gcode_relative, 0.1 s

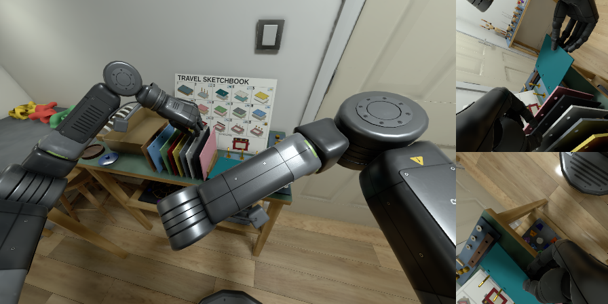R 429 11 898, 96 -18 -21, -24 -17 -96, 0, tips 16 42 125, 21 56 126, 4 52 125, -12 48 122, -28 51 109. L 568 152 965, 42 -6 -91, 14 99 0, 1, tips 15 -35 124, 16 -58 125, 6 -44 75, -9 -40 66, -22 -39 59. Base. Head 4 33. Camera 173 8 1259, 73 6 -68, 7 -100 -1

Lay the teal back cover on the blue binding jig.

T1 G91 G1 X6.7 Y-1.1 Z0.1 A-0.3 B-0.5 C0.5 S0.0
T2 G91 G1 X0.0 Y0.0 Z0.0 A0.0 B0.0 C0.0 S1.2
